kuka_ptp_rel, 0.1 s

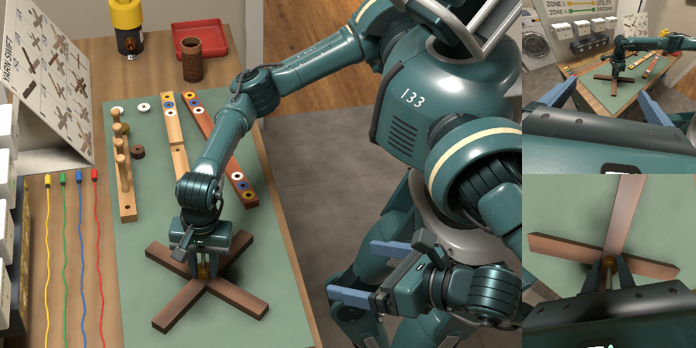R joints 71 -3 -78 62 -113 92 -8, 497 68 52, 0 1 -100, 94 -33 0, 27. L joints -41 51 79 132 125 -74 142, 297 346 330, 64 -66 -39, -75 -66 -11, 110. Torso joints 438. Base. Camera 582 1043 1221, -14 -71 -69, -98 20 0

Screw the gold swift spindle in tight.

R: PTP_REL {A1 -0.47, A2 -0.12, A3 0.72, A4 0.14, A5 -0.86, A6 0.48, A7 10.96}
R: GRIP(0.0)
